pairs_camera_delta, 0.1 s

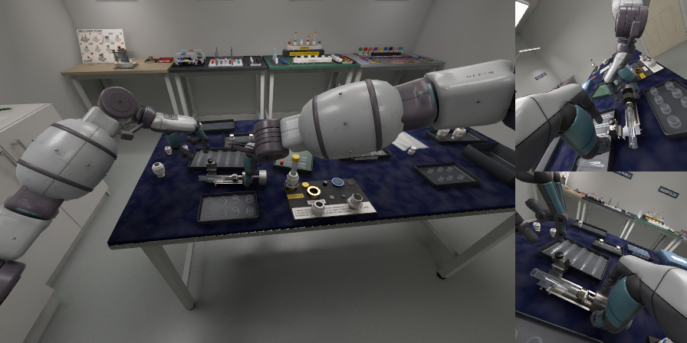R -35 13 706, -21 75 63, -1 -65 76, 25, tips 21 26 153, 22 86 155, 9 56 78. L -206 -66 684, 23 65 72, -89 45 -12, 18, tips 21 -31 153, 23 -85 154, 9 -55 93. Base. Head -1 40. Camera 503, 0 -76 -65

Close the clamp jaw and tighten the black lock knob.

R: position x=+0 y=+0 z=+0 rotation rx=-0.1 ry=-0.2 rz=-0.1 grip=-15 thumb thumb_x=+3 thumb_y=+32 thumb_z=-9 index index_x=+5 index_y=-32 index_z=-10 middle middle_x=+0 middle_y=+0 middle_z=+0 | L: position x=+5 y=-8 z=+11 rotation rx=+3.5 ry=+2.4 rz=+14.5 grip=-1 thumb thumb_x=+0 thumb_y=+0 thumb_z=+0 index index_x=+0 index_y=+0 index_z=+0 middle middle_x=+0 middle_y=+0 middle_z=+0 | base forward=+0 left=+0 turn_left=+0.0 | head pan=-0.1 tilt=+0.1
